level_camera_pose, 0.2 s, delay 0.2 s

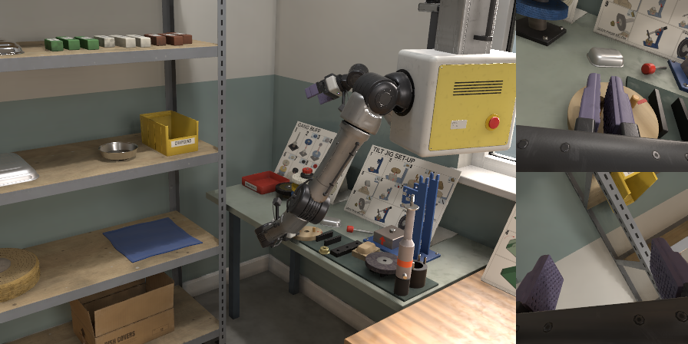R 220 385 1967, -80 49 35, -55 -35 -76, 94. L 166 836 1842, 68 2 74, 73 -10 -67, 8. Base. Camera 888, 1 33 94, 100 -2 0
R555596742420549535445465424094 L542709711568502574573490433008 B500500500

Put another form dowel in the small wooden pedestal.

L542710710568503573573490432000
